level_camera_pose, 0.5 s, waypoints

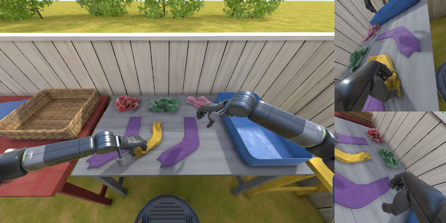R 192 453 375, 0 100 0, -50 0 87, 50, tips 15 14 125, 21 80 125, 4 79 125, -13 80 122, -27 82 109. L -152 588 273, 0 100 0, -77 0 -63, 35, tips 15 -21 124, 21 -71 125, 4 -71 125, -12 -71 122, -27 -75 109. Base. Head 0 43. Camera 1386, 0 71 70, 100 0 0
R548613344500600500450500587050t500500500i500500500m500500500r500500500l500500500 L462647318500600500423500437035t500500500i500500500m500500500r500500500l500500500 B500500500 E500500

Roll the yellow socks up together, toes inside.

L463648319500600499423499436019t500493500i500509500m500509500r500511500l500509500
